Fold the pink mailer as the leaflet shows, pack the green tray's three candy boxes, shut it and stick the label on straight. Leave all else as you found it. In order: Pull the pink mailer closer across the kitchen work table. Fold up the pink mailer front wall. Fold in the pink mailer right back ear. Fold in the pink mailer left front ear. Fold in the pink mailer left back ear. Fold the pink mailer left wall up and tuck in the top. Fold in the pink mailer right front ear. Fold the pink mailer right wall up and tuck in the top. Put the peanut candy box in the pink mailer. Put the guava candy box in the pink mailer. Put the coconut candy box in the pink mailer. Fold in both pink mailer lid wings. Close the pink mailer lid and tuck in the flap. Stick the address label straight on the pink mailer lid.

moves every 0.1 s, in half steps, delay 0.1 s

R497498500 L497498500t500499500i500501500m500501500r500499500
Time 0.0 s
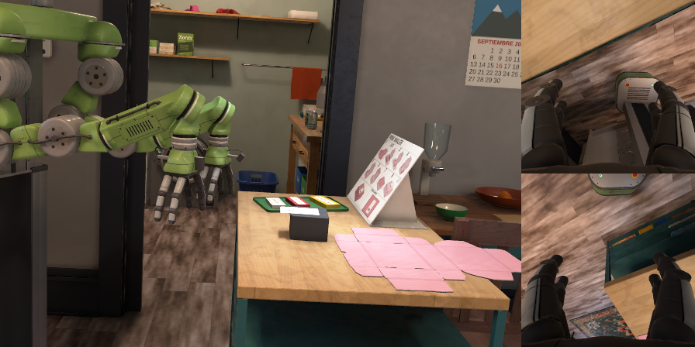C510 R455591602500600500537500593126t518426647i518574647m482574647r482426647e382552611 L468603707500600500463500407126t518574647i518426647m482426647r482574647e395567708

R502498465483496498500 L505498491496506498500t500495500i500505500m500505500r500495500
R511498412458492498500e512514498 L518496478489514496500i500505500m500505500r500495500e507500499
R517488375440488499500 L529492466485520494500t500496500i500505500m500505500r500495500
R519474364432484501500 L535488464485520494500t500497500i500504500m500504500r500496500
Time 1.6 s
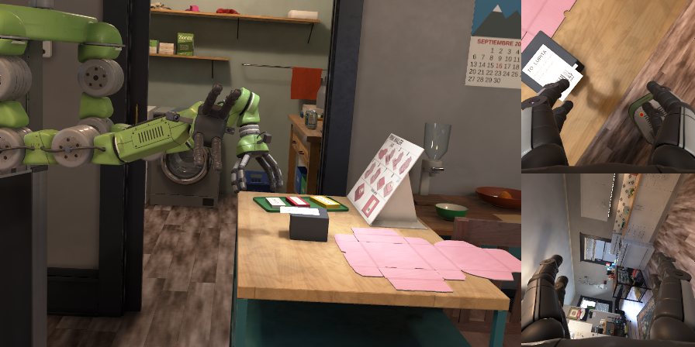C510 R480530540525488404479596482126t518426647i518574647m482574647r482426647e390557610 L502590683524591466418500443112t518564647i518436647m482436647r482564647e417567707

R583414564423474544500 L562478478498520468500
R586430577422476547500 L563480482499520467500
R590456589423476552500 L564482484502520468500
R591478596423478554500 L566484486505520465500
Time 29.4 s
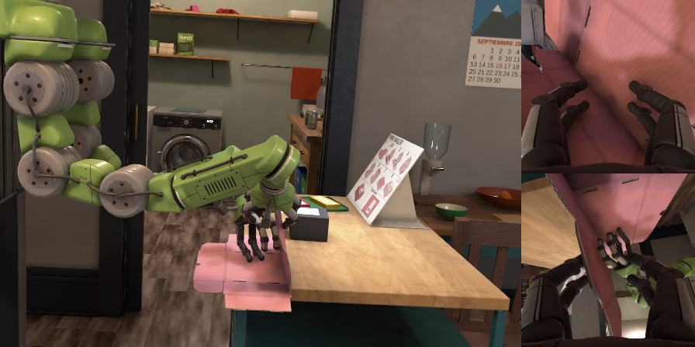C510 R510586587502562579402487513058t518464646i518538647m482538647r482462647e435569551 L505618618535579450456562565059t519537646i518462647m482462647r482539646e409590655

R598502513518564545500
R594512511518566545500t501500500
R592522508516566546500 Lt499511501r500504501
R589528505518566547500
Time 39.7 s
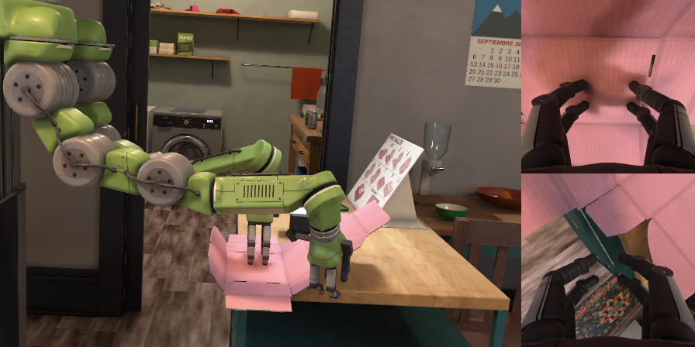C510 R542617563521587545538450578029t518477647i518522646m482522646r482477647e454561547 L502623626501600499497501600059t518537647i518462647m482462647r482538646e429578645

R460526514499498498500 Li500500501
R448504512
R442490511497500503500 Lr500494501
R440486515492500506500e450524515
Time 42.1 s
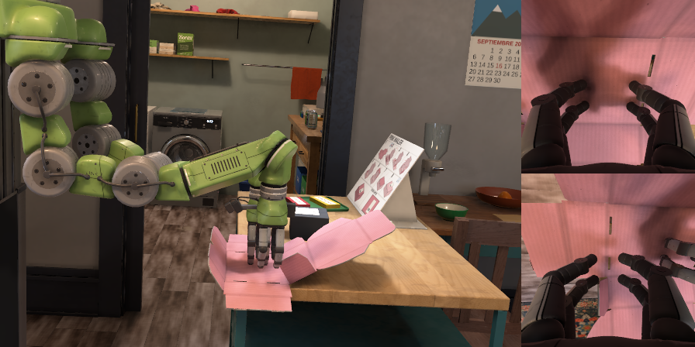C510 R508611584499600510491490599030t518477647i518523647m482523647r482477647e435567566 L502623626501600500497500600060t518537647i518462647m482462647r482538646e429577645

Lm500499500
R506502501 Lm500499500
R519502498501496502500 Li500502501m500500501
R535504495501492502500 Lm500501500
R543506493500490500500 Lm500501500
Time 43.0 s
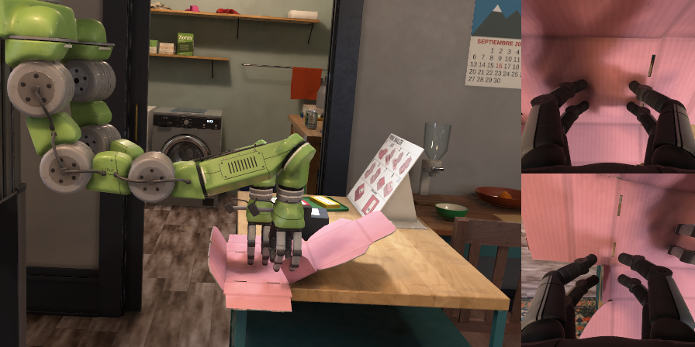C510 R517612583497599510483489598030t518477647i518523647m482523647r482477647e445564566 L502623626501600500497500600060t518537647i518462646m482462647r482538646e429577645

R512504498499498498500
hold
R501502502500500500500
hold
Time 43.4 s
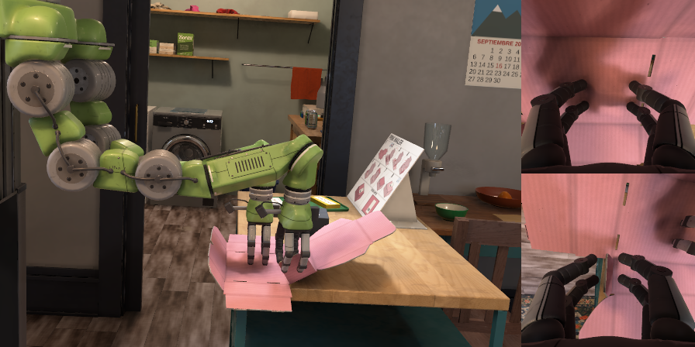C510 R520612582498599510480490597030t518477647i518523647m482523647r482477647e447563566 L502623626501600500497500600060t518537647i518462646m482462647r482538646e429577645

Rt500503500i500496500m500497500r500503500 Li500502502
Rt500506500i500494500m500494500r500505500
Ri500494500r500505500
Rt500506500i500494500m500494500r500505500
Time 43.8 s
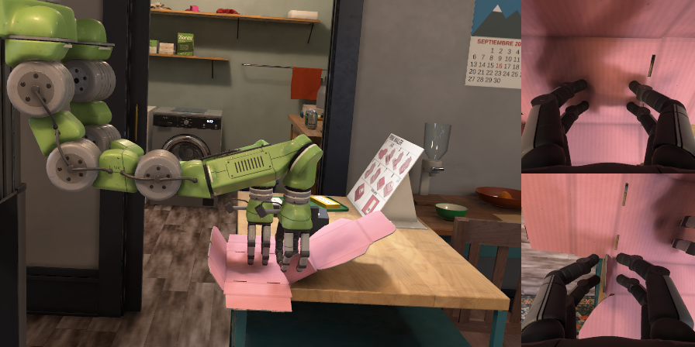C510 R520612582498599511480489597022t518481647i518519647m482519647r482480647e447563566 L502623626501600500497500600060t518537647i518462646m482462647r482538646e429577645

Rt500506500i500494500m500494500r500505500
Rt500506500i500494500m500494500r500505500
Rt500506500i500494500m500494500r500505500
Rt500506500i500493500m500494500r500505500 Li500503501
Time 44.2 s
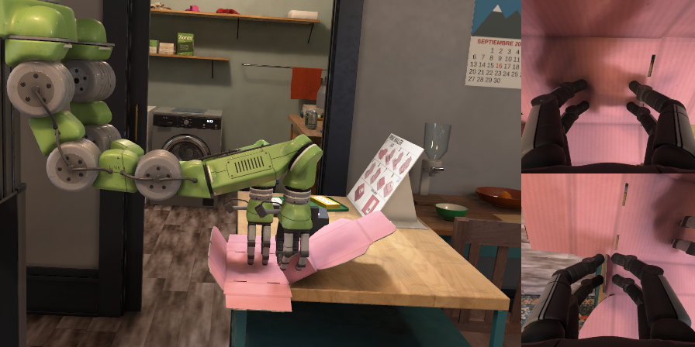C510 R520612582498599511480489597007t518489647i518512647m482513647r482486647e447563566 L502623626501600500497500600060t518537647i518462647m482462647r482538647e429577645

Rt500506500i500493500m500494500r500505500
Rt500503500i500495499m500494500r500505500
R503502500t500500499i500499499m500499499r500505500
Rt500504498i500495498m500496498r500501499
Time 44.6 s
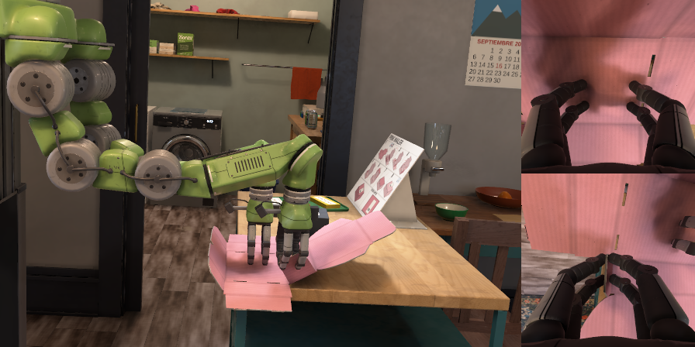C510 R520612582498599511480489597001t518491648i518508648m482508648r482491647e447563566 L502623626501600500497500600060t518537647i518462646m482462647r482538647e429577645

Rt500510496i500487495m500489495r500508496
Rt500515494i500480490m500481491r500516492
Rt500518491i500475486m500476487r500521489 Li500503502
Ri500476487m500477488
hold
Rr500519490
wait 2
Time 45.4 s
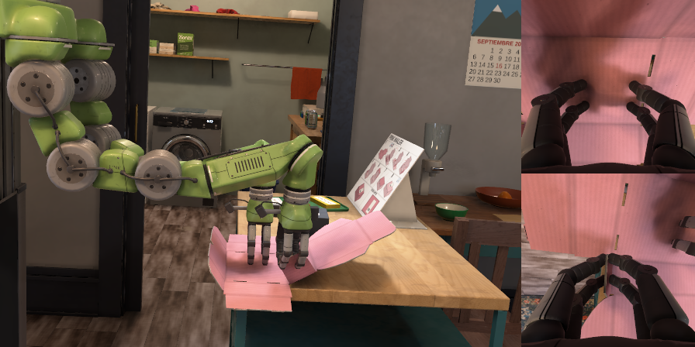C510 R520612582498599511480489597000t518493647i518507647m482507647r482493646e447563566 L502623626501600500497500600060t518537647i518462647m482463647r482538647e429577645

R490506503504504492500
R476510509510508484500 Lm500499500
R469516512511516481500
R470522514509522482500e432560496 Le494512502
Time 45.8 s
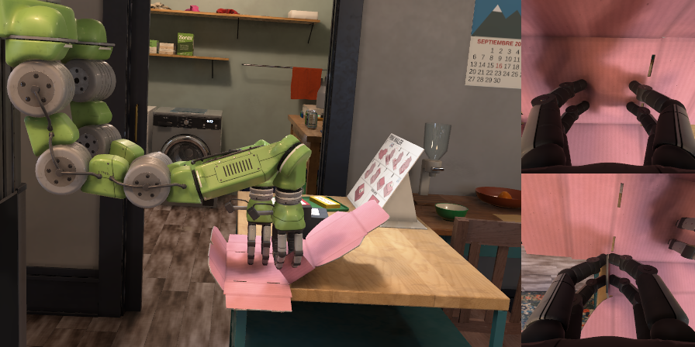C510 R518612583507599515483486598000t518493647i518507647m482506647r482493645e441567565 L502623626501600500497500600060t518537647i518462647m482463647r482538647e430577645

R473526517509526485500
R475530517507530489500 Li500504501
R481534518505532493500i500475486r500515493
R485536517505534496500
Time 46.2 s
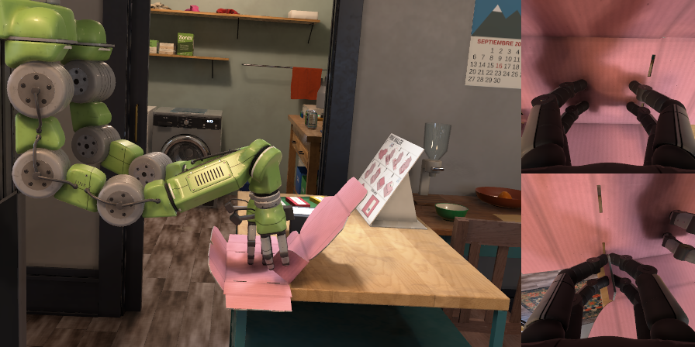C510 R513614587524596518501482598000t517494647i518507648m482508647r482496643e428578564 L502623626501600500497500600060t518537647i518462647m482462647r482538647e430577645

R490538516505534503500t501516492i500475486r500512496
R494540515506534508500
R497538513509534511500
R499540508509532514500
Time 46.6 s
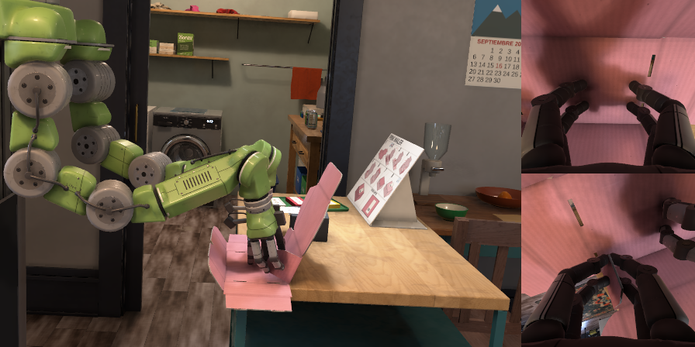C510 R511618590529595515524478594000t517494646i518508648m482509647r482496643e422581565 L502623626501600500497500600060t518537647i518462647m482462647r482538647e430577645

R502540506507522515500
R503540503504512512500i500474485m500475487
R503542500505504509500t501514493m500474486
R504542499503500507500
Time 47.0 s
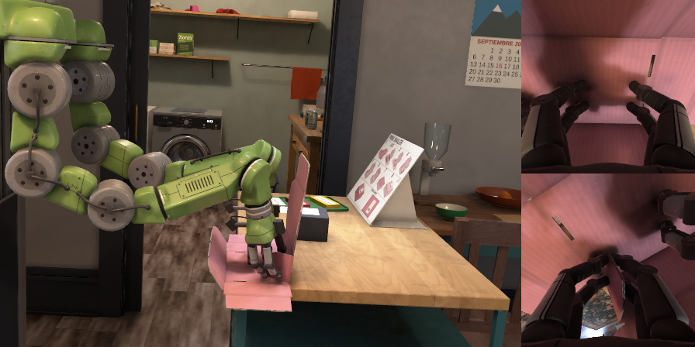C510 R511622591525596515538476589000t518495646i518508648m482508647r482495644e423581566 L502623626501600500497500600060t518537647i518462647m482462647r482538647e430577645

R504546499502500509500t500514493i500474486m500476488r500517493
R506552501
R506554501
R506552501501500507500
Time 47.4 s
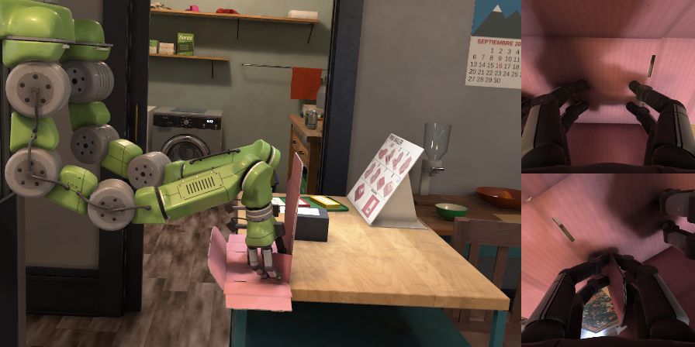C510 R511623591524596517538475589000t518497645i518509648m482508647r482496643e424581566 L502623626502600500496500600059t518537647i518462647m482462647r482537647e430577645

L498534501501500504500
hold
R504552502 L498528501r500495500
L498502501
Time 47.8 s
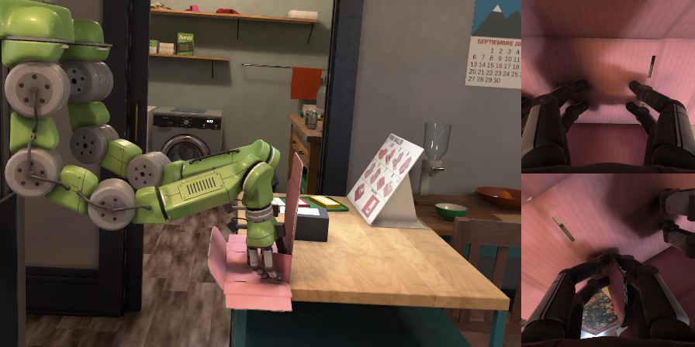C510 R511623590523596518538474589000t518497645i518509648m482508647r482496643e424581565 L502623626502600500496500600059t518537647i518462647m482462647r482537647e430577645

R501552502 L495472504
L490444516500494500500i500502500r500499500
L477436532496482498500i500498499r500504500
L467452542491460495500i500497499
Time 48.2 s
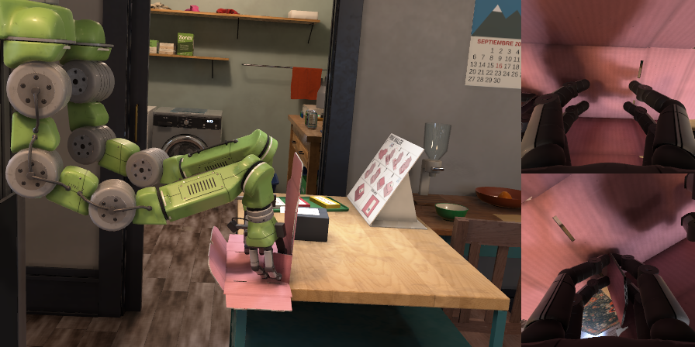C510 R511623590523596518538474589000t518497645i518509648m482508647r482496643e424581565 L499615628501600500493500600056t518537647i518466647m482462647r482533647e428575646

L464470547487440493500r500504500
L462482549485430491500
L462484549484428490500
L461484547484428490500
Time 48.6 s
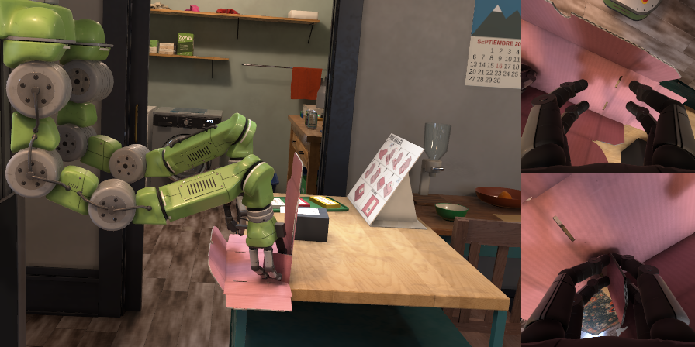C510 R511623591523596518538474589000t518497645i518509648m482508647r482496643e424581565 L490608638511599492453512587059t518537647i518463647m482462647r482537647e416574652

L462482546484428490500
L462484546484428490500
L462486546484430490500
L453494543487430490500
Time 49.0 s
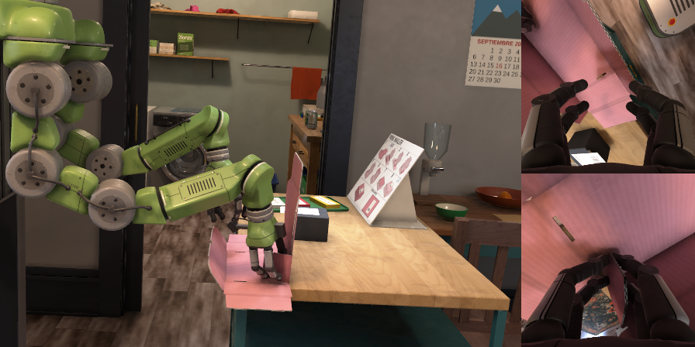C510 R511623591523596518538474589000t518497645i518509648m482508647r482496643e424581565 L480603647525596489417527550059t518537647i518463647m482462647r482537647e398576656

L442504539492428491500
L430514534495428491500
L429518529498432491500
L455514518501456494500
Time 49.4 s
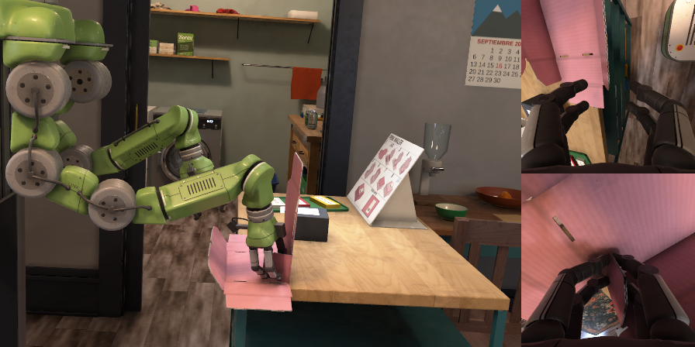C510 R511623591523596518538474589000t518497645i518509648m482508647r482496643e424581565 L466603656537593500407537500059t518537647i518463647m482462647r482537647e378577657

L489508509
hold
Le520532499
L509504498
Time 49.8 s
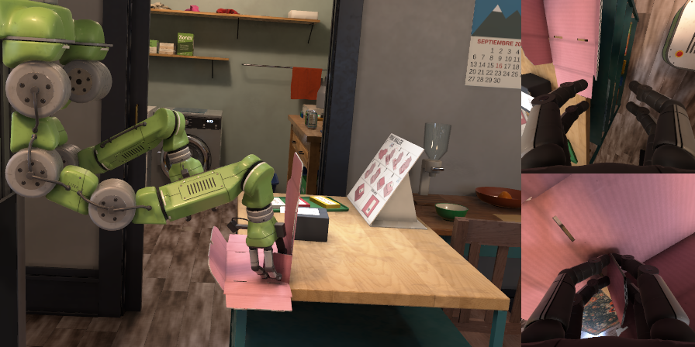C510 R511623591523596518538474589000t518497645i518509648m482508647r482496643e424581565 L461604658538592505408538488059t518537647i518463647m482462647r482537647e369578658

hold
L507506499500498503500t500497500i500503500m500503500r500497500
L500518500500492503500t500492500i500508500m500508500r500491500
L493532498500486503500t500488500i500512500m500512500r500488500
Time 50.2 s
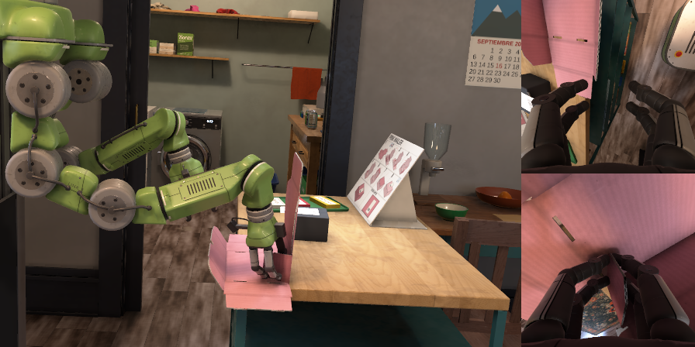C510 R511623591523596518538474589000t518497645i518509648m482508647r482496643e424581565 L461605658537593505408538487056t518536647i518464647m482463647r482536647e369579658

L491540495500484503500t500489500i500512500m500512500r500488500
L493540495500484503500t500496499i500505499m500505499r500494499
L502540496500486500500t500489496i500517495m500517495r500483494
L510540497500490500500t500499500i500501500m500501500r500498500
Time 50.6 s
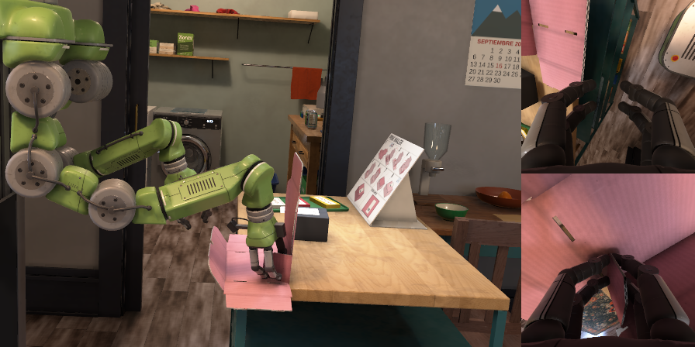C510 R511623591523596518538474589000t518497645i518509648m482509647r482496643e424581565 L458612657536593509410537477033t518524646i518476646m482475646r482524646e366579659

L527534499t500493499i500509498m500509498r500490498
L544524500500504503500t500503502i500495502m500496502r500506502
L559514503498512501500
L569508506498518501500i500495502m500495502
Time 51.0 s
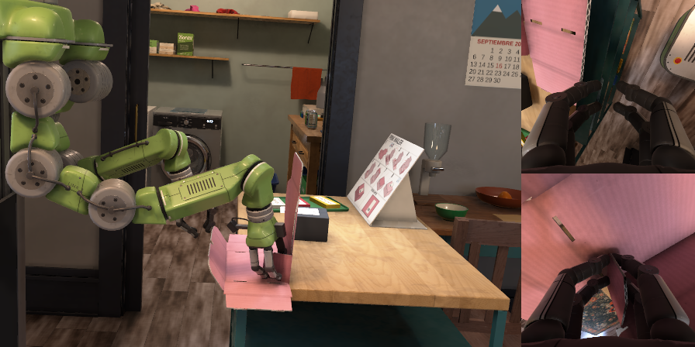C510 R511623591523596518538474589000t518497645i518509648m482508647r482496643e424581565 L463618657535593510410536476022t518520646i518482645m482481645r482518645e368582659

L573510505499532506500i500495502r500503501
L578510504502546509500i500497501
L577498497502558509500i500497501
L572496488502568509500
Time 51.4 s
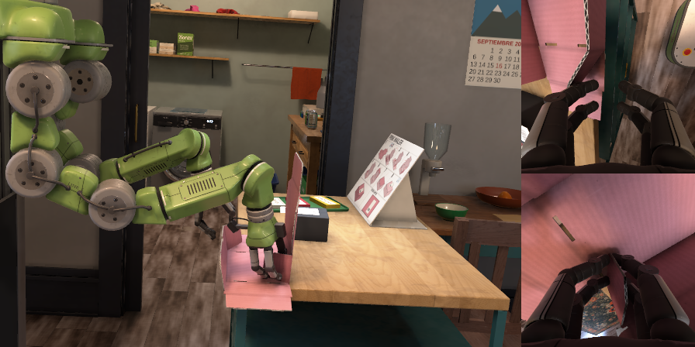C510 R511623591523596518538474589000t518497645i518509648m482508647r482496643e424581565 L477618657534594500406534500028t518522646i518478646m482478647r482523646e382583657

L566496480502574509500
L557498472502576509500
L546502465503578507500
L537506460505578506500
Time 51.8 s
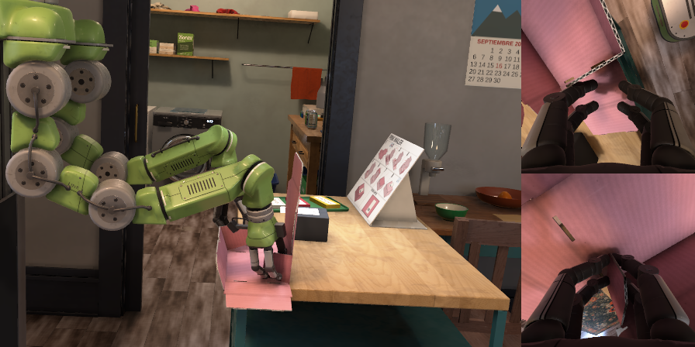C510 R511623591523596518538474589000t518497645i518509648m482508647r482496643e424581565 L489617652524596486418528550029t518522646i518477647m482478647r482523647e400581658

L526510456507576505500
L515514449508574507500
L500520446507568505500
L490518446505558503500
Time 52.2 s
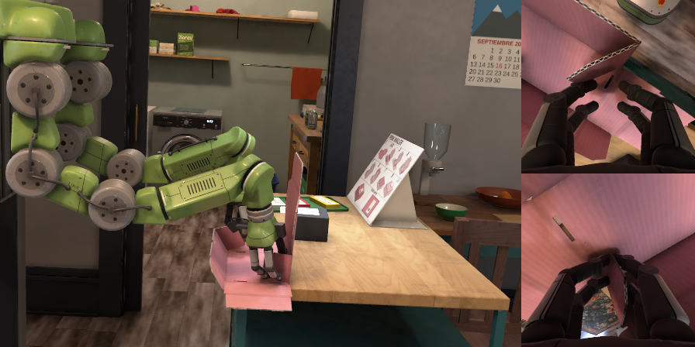C510 R511623591523596518538474589000t518497645i518509648m482508647r482496643e424581565 L492618642510598481456522587030t518522646i518476647m482478647r482523647e412578657

L497488464503536503500
L511450488i500500499
L521426514497490500500
Re496510501 L524422532493476498500e519474513
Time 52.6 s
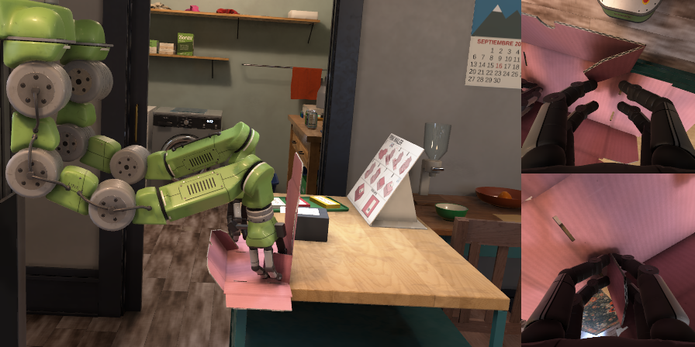C510 R511623591523596518538474589000t518497645i518509648m482508647r482496643e424581565 L491612636505598481475520595029t518522646i518477646m482478647r482523647e415575654

L524442555489470499500
L524468578486468499500i500501500
L524492594483466498500
L525506598482466499500
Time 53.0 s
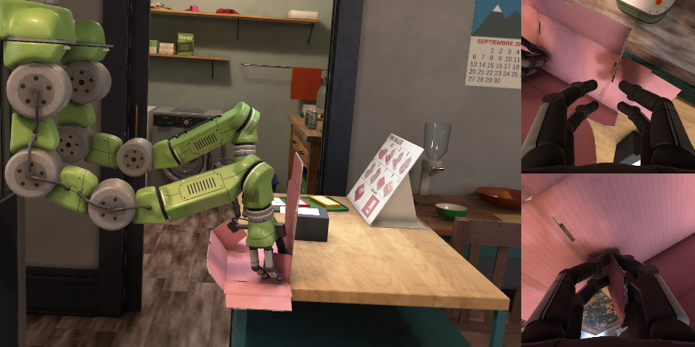C510 R511623591523596518538474589000t518497645i518509648m482508647r482496643e424580565 L494601649512596474456528585029t518522646i518477646m482478647r482523647e417570659

L536514589483466501500
L552516574486466501500
L575518548490466503500
L594520524493466503500
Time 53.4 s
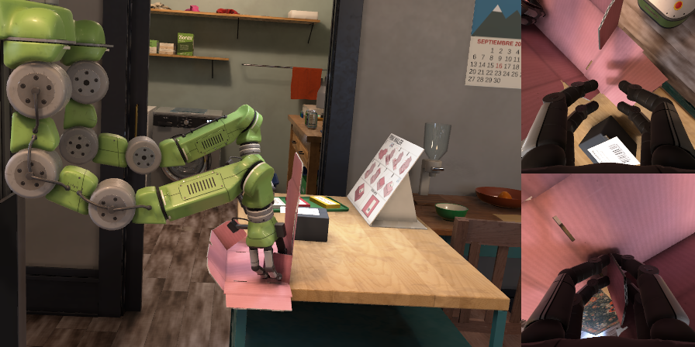C510 R511623591523596518538474589000t518497645i518509648m482508647r482496643e424580565 L502602667519592467436538567029t518522646i518478646m482478647r482523647e420570667

L605526503495472504500
L599528489500480503500
L565520488501488502500
L528510493
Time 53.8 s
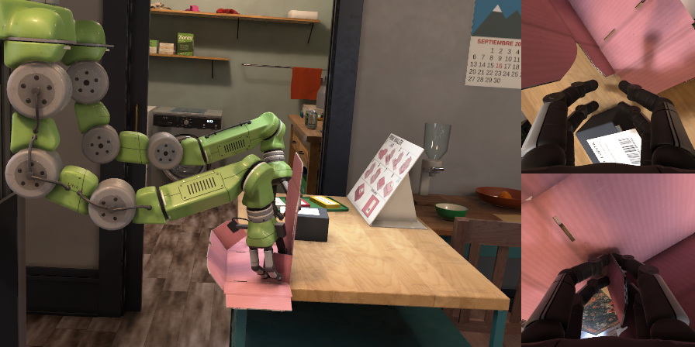C510 R511623591523596518538474589000t518497645i518509648m482508647r482496643e424580565 L521606668522592467424537554029t518522646i518478646m482478647r482523647e434567670

hold
hold
hold
hold
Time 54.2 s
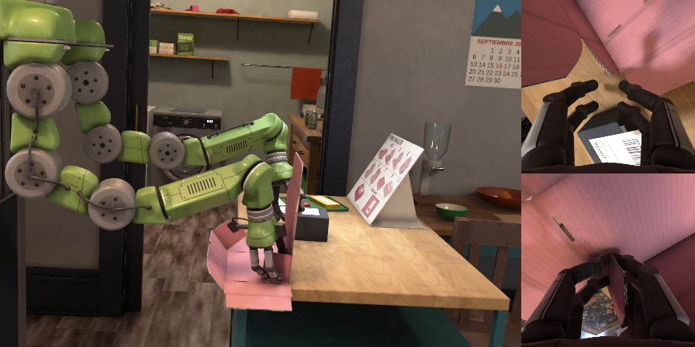C510 R511623591523596518538474589000t518497645i518509648m482508647r482496643e424580565 L522607667523592468424538553029t518522646i518478646m482478647r482523647e435567670

L510508500
L512508498
L514510499
L513510497
L512508498
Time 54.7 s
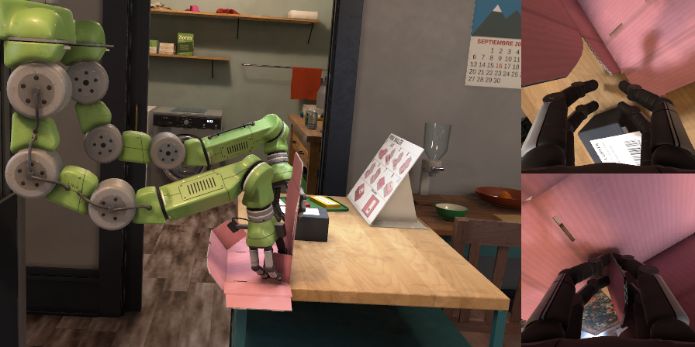C510 R511623591523596518538474589000t518497645i518509648m482508647r482496643e424580565 L523607667523592468424538553029t518522646i518478646m482478647r482523647e436567670

hold
hold
hold
L505532496500500500500
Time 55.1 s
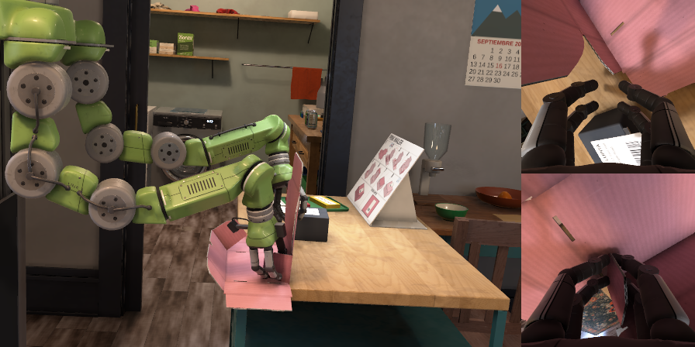C510 R511623591523596518538474589000t518497645i518509648m482508647r482496643e424580565 L523608667523592468424538553029t518522646i518478646m482478647r482523647e437567670

L499558493500502500500
L486560489500510497500
L474540490499520493500
L463524486500534490500
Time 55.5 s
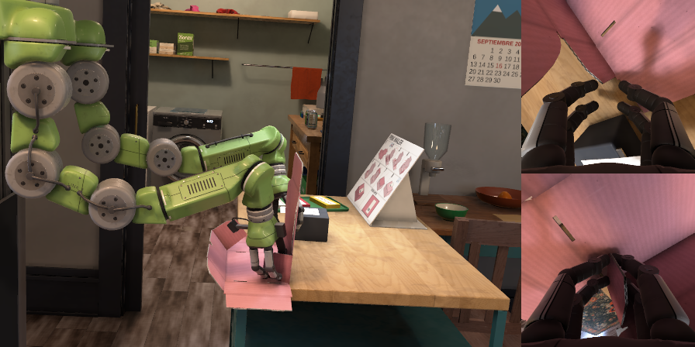C510 R511623591523596518538474589000t518497645i518509648m482508647r482496643e424580565 L520616665523591467428539557029t518522646i518478646m482478647r482523647e434571669

L461510483501550489500
L466506476504562489500
L473504470507566489500
L471504461511552488500i500500501
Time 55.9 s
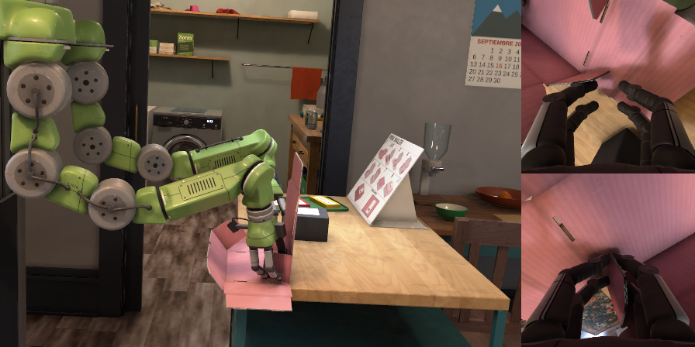C510 R511623591523596518538474589000t518497645i518509648m482508647r482496643e424580565 L511618661518590461457543579029t518522646i518477646m482478647r482523647e428575668

L465506456517534486500i500500501
L463508451521520485500
L469508446521512485500
L492508439518506488500
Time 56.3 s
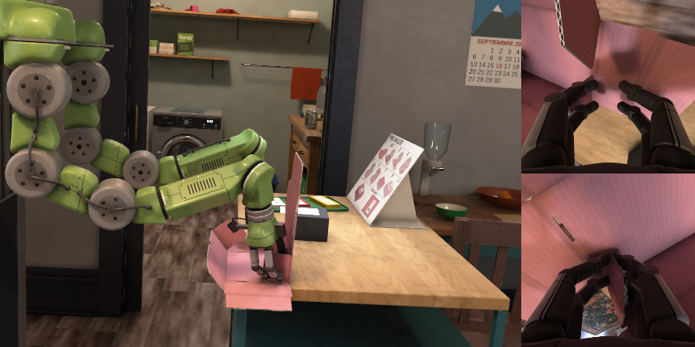C510 R511623591523596518538474589000t518497645i518509648m482508647r482496643e424580565 L503618652520593469482535592028t518522646i518478647m482478647r482523647e420580663

L517508438515500490500
L535510438509498495500
L541504446
L529482463500500503500
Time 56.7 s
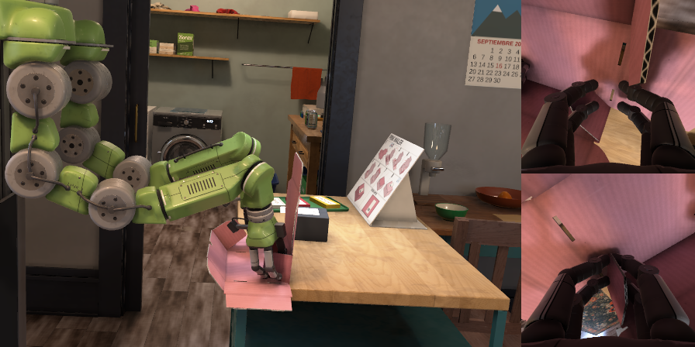C510 R511623591523596518538474589000t518497645i518509648m482508647r482496643e424580565 L505619639525594477484527595029t518522646i518478647m482478647r482523647e416583657

L509456482499500506500
Re496510501 L484438500498494510500i500500499e510478500
L469432510499486514500m500498500
L459432516498478517500
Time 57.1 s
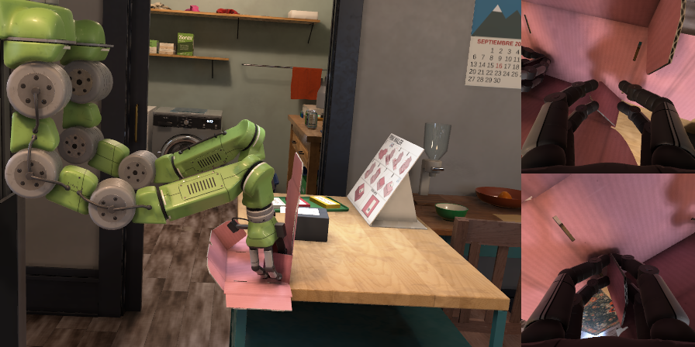C510 R511623591523596518538474589000t518497645i518509648m482508647r482496643e424580565 L504608636522595477480527594029t518522646i518478647m482478647r482523647e420578655

L457440517497474518500m500499500
L474462513497482513500m500501500
L497490505498494507500
L507504502
